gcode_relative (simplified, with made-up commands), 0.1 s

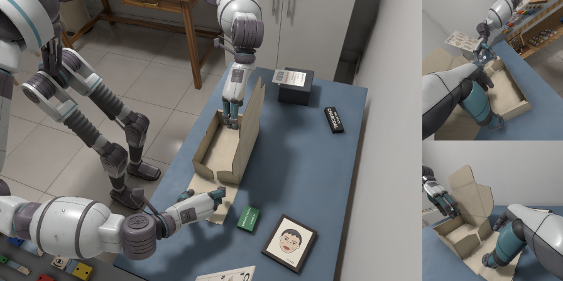R 706 -307 51, -14 75 -65, 91 35 21, 48, tips 22 10 153, 22 101 151, 9 55 93. L 696 -31 109, 6 0 -100, -10 99 0, 83, tips 22 -6 153, 30 -109 154, 6 -109 154. Base. Camera 973 -712 881, -31 55 -78, 91 40 -8

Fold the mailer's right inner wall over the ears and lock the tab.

T1 G91 G1 X0.7 Y-1.7 Z0.5 A-1.9 B-2.3 C3.3 S34.5
T1 M100 (thumb) 2.1 4.3 -7.2
T1 M100 (index) 1.2 -3.4 -5.7
T2 G91 G1 X1.2 Y-5.0 Z0.0 A-0.2 B0.5 C0.9 S67.9
T2 M100 (thumb) 0.2 -2.2 0.0
T2 M100 (index) -0.2 3.1 -0.5
T2 M100 (middle) 0.0 -2.4 0.0
